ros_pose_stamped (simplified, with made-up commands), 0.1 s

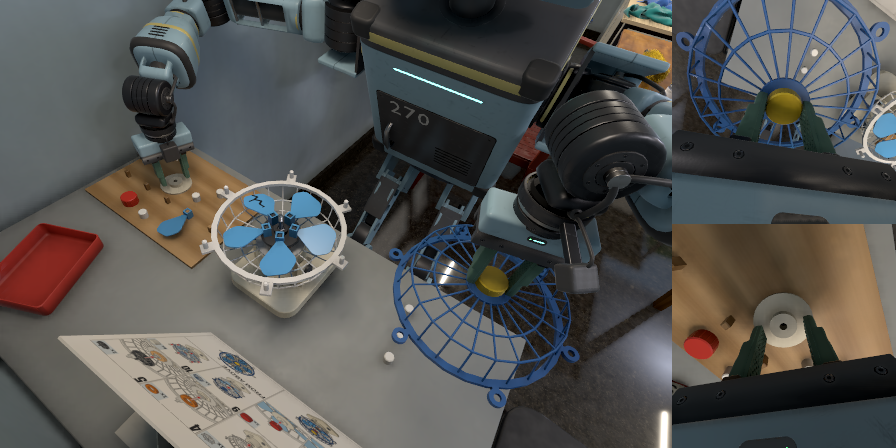R 428 -472 35, 0 -1 -100, -95 32 0, 44. L 448 222 271, 0 -1 -100, 24 -97 1, 38. Base. Camera 789 164 644, -59 -31 -75, -55 83 10
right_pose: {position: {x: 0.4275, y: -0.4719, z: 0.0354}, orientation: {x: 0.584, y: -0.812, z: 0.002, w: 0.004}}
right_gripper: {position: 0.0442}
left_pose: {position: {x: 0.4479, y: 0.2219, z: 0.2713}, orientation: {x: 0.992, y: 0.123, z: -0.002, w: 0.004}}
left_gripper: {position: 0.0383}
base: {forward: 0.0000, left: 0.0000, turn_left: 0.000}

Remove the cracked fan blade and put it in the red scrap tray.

right_pose: {position: {x: 0.4283, y: -0.4715, z: 0.0777}, orientation: {x: 0.583, y: -0.812, z: 0.002, w: 0.004}}
left_pose: {position: {x: 0.4475, y: 0.2221, z: 0.2717}, orientation: {x: 0.992, y: 0.123, z: -0.002, w: 0.004}}
left_gripper: {position: 0.0000}
